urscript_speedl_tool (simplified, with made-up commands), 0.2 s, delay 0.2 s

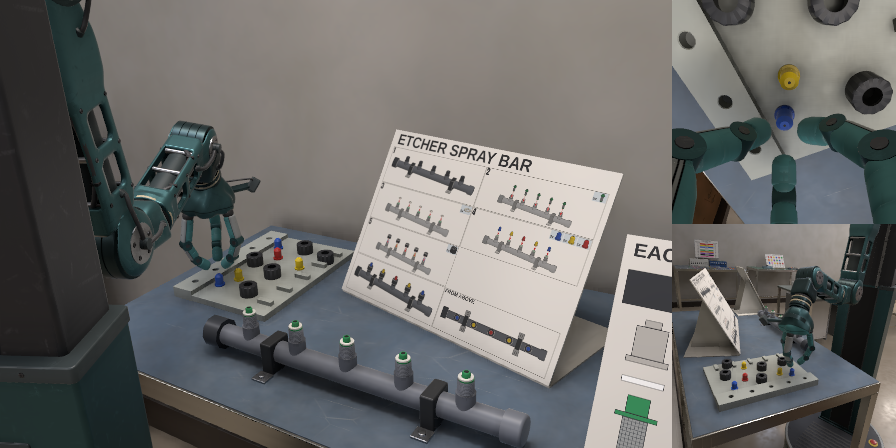R -246 491 1106, 0 100 0, 6 0 -100, 23, tips 0 -20 152, 17 10 152, -17 10 152. Base. Camera 556, -2 37 93, 100 6 0

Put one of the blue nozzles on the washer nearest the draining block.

speedl(in_tool([-0.001, 0.003, 0.069, 0.00, 0.00, 0.00]), a=5)
rq_move(215)
set_thumb([0.000, 0.000, 0.000])
set_index([0.000, 0.000, 0.000])
set_middle([0.000, 0.000, 0.000])
set_base([0.000, 0.000, 0.00])
